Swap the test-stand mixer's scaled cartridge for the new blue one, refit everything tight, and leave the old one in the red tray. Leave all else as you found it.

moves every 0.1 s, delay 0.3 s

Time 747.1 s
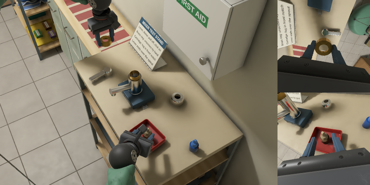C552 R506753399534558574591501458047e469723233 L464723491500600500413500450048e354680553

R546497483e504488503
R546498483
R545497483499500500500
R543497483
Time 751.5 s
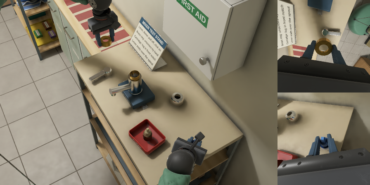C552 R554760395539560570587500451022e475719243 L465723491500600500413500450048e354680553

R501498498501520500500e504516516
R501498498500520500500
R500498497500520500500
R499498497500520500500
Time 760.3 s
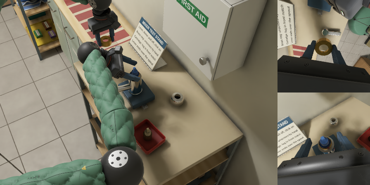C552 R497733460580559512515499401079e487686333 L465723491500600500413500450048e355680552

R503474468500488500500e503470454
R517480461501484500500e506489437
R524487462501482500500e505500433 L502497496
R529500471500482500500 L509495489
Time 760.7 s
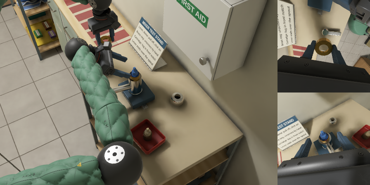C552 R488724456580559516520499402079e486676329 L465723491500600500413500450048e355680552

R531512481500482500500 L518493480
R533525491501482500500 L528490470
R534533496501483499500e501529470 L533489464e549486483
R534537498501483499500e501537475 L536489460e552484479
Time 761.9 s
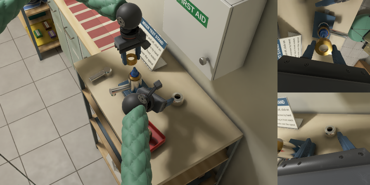C552 R526749440549557566581500441079e489693280 L493722462500600500413500450048e391671538

R502503498501498500500
hold
hold
hold
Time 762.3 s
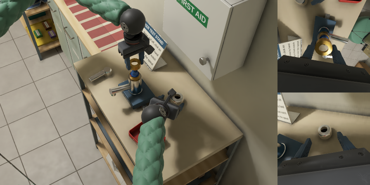C552 R534758440539557573588500453079e489694280 L495725460501600499414500449048e394673537

hold
hold
R498498499 L499498500
R498498499
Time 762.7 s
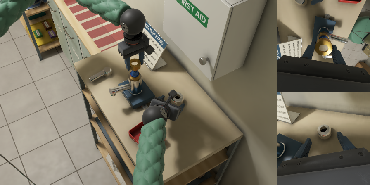C552 R535758440538556573589500454079e489694279 L495725460501600499414500449048e394673537

L499498499
hold
hold
L499499498
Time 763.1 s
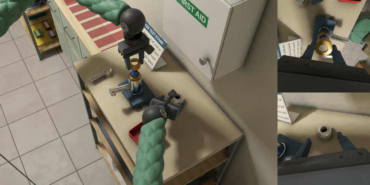C552 R534758440538556573589500454079e489694279 L495725460501600499414500449048e394673537

L498502497501500501500
L498508497
L499514498
L499518499
L499518499
L499516499
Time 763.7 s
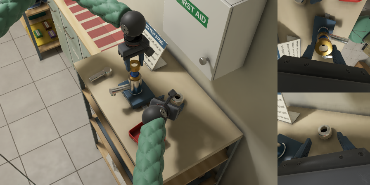C552 R534758440538556573589500454079e489694280 L495728459500600500414500449048e394673536

L499513499
R499498499 L499511499
L499509499500504499500
L499505499500523499500e506505497
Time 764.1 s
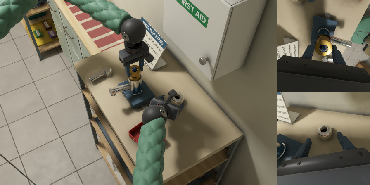C552 R534758440538556573589500454079e489694280 L495736460500600500414500449048e395677537

L499501498500544500500e506504497
L499501498500555500500
L499501499500557500500e507508497
L500501499500557499500
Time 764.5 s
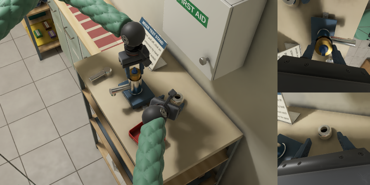C552 R534758440538556573589500454079e489694280 L495738460500600500405500469048e395679537

L500501499500559499500e505506498
L500501499500559499500
L500501498500559499500
L500501498500557499500e505507498
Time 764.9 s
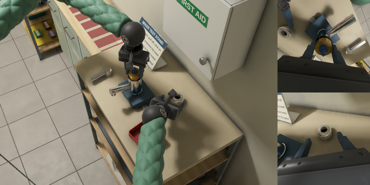C552 R534758440538556573589500454079e489694280 L495739460500600500412500547048e395680537

L500501498500557499500
L500501498500558499500
L500501498500558499500e504508499
L500501498500558499500
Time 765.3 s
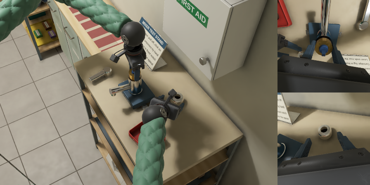C552 R534758441538556573589500454079e489694280 L495739460500600500475500597048e395682538

L500501498500559499500e506506497
L500501497500558499500
L500501497500558499500e506506497
L500500497500558499500
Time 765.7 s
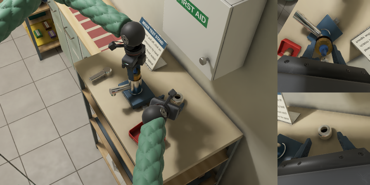C552 R534758440538556573589500454079e489694280 L495739460500600500554500584048e395684538

L500500497500558499500
L500500497500557499500e505508498
L500500497500558499500
L499500497500558499500e504505498
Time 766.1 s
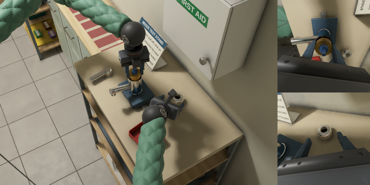C552 R534758440538556573589500454079e489694280 L495739460500600500598500518048e395685538

L499500497499558500500
L499500497499557500500e506506497
L499500497499559499500
L499500497500558499500e506507497
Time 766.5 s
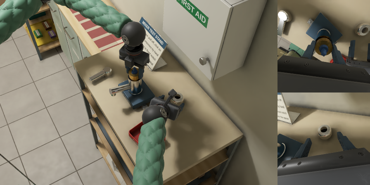C552 R534758440538556573589500454079e489694280 L495739460500600500580500440048e396686538

L499500497500558500500
L499500497500558500500e506506497
L499500498500554500528
L499500498500536500500
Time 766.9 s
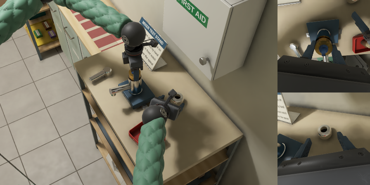C552 R534758440538556573589500454079e489694280 L495739460500600500510500400048e396688538

L499500498500514500500
hold
hold
hold
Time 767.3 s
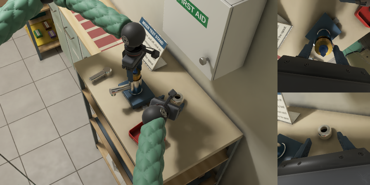C552 R534758440538556573589500454079e489694280 L495739459500600500451500413071e396689538

L498498499500477500500e503499498
L499498499500454500500
L499498499500443500500e505500497
L500497498500442500500
L499498499500442500500e505498497
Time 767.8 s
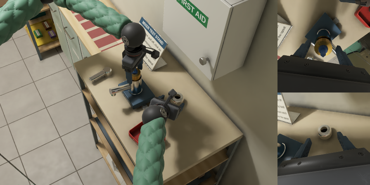C552 R534758440538556573589500454079e489694280 L495739459500600500461500408076e396689538

L499498499500441500500
L499497499500442500500e505500497
L499499498500442500500e505500497
L499499499500442500500
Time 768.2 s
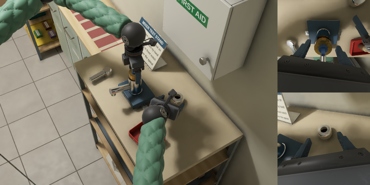C552 R534758440538556573589500454079e489694280 L495739459500600500541500409076e396688538

L499498499500441500500e506499496
L499497499500441500500
L499497498500442500500e505499497
L499498498499442500500
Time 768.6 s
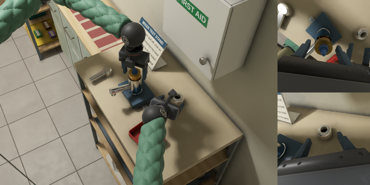C552 R534758440538556573589500454079e489694280 L495739459500600500595500469076e395686538

L500498499500442500500e505498497
L499499499500440500500
L499498499500442500500e506498496
L499498499499441500500
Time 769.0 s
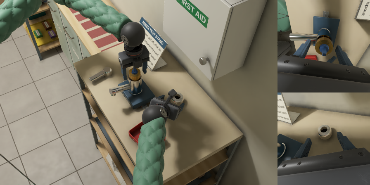C552 R534758440538556573589500454079e489694280 L495739459501600499587500549076e395685538

L500497499499441500500e506498496
L499498499500443500500
L499498499500442500500e506497496
L499498498500442500500
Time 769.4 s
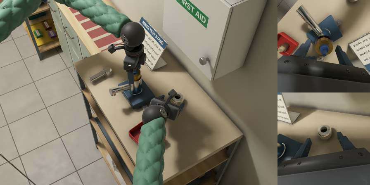C552 R534758440538556573589500454079e489694280 L495739459501600500521500598076e395684538

L499498498500445500500e506497496
L499499499500465500500
L499498499500487500500
hold
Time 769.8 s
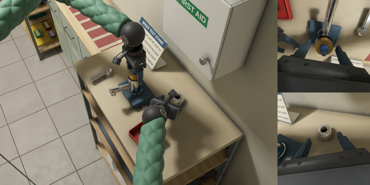C552 R534758440538556573589500454079e489694280 L495739459501600500442501581076e395682538

L499498499500500500460
L499498499500500500460
L499498499500500500460
L499498498500500500460
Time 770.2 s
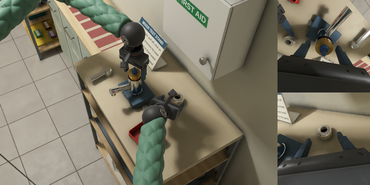C552 R534758440538556573589500454079e489694280 L495739459501600500420500559076e395681538

L500498498500500500460
L500498498500500500490
L500498498500504500490
L500498498500523500490
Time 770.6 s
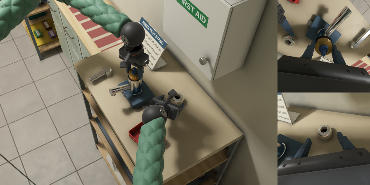C552 R534758440538556573589500454079e489694280 L495739460500600500419500559048e395681538

L500498498500545500500e505506498
L500498498500556500500
L500498498500560499500e505507498
L500498498500558499500
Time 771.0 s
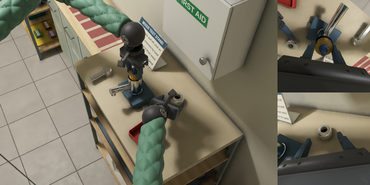C552 R534758440538556573589500454079e489694280 L495739460500600500433500574048e395681538

L500498498500559500500e505506498
L500498498500559500500
L500498497500560499500e506505497
L500498497500558499500
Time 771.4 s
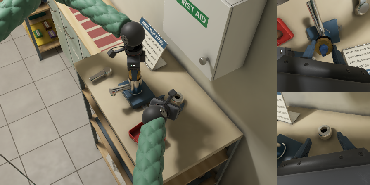C552 R534758440538556573589500454079e489694280 L495739460500600500510500600048e395683538

L500498497500559499500e506505497
L500498497500560499500
L500498497500558499500
L500498497500558499500e506506497
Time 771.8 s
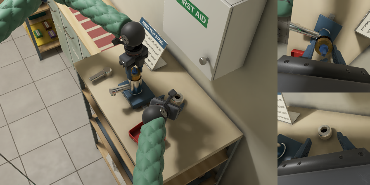C552 R534758440538556573589500454079e489694280 L495739460500600499581500559048e395684538

L500498497500560499500
L500498497500560499500e506505497
L499498497500559499500
L499498497500559499500e506506497
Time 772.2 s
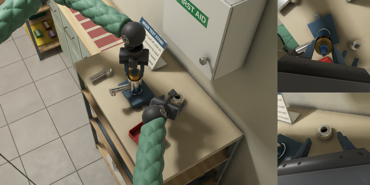C552 R534758440538556573589500454079e489694280 L495739460499600500598500480048e395686538

L499498497499559499500
L499498497499559499500e504505498
L499498497499560500500
L499498497499560500500e504505498
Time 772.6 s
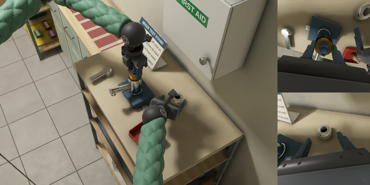C552 R534758440538556573589500454079e489694279 L495739460500600500551500414048e396687538

L499498498499555500528
L499498498499535500500
L499498498499515500500
hold
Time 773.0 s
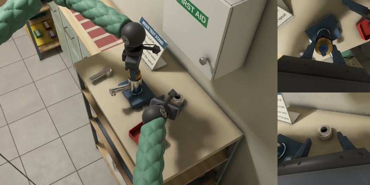C552 R534758440538556573589500454079e489694279 L495739460500600500470500405048e396688538

L499499499
hold
hold
hold
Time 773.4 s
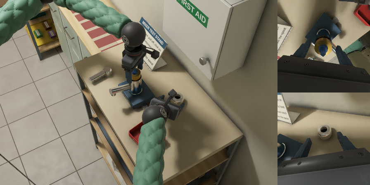C552 R534758440538556573589500454079e489694280 L495739459500600500450500413076e396689538

L499498499500477500500e505499497
L499498499500454500500
L499498499500443500500
L499499498500442500500e505500497
L500498498500441500500
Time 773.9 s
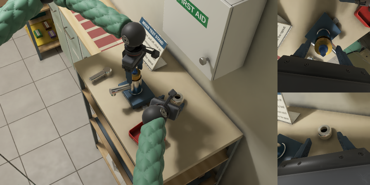C552 R534758440538556573589500454079e489694280 L495739460500600499460499408076e396689538

L500497498500441500500
L499499499500442501500e505500497
L499499499500441501500
L499498499500442500500e506498496
